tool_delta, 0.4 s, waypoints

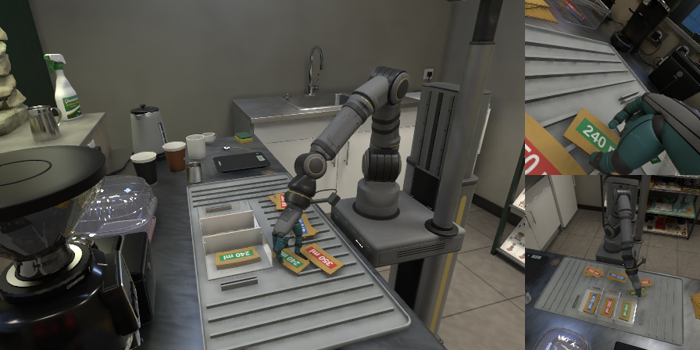R 47 482 627, 9 99 -10, -78 1 -63, 24, tips 13 14 104, 12 65 105, 5 36 62. Base. Camera 509, -1 40 92, 100 3 0

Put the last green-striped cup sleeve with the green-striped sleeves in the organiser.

R498494503501518500499t500500500i500500500m500500500 B500500500
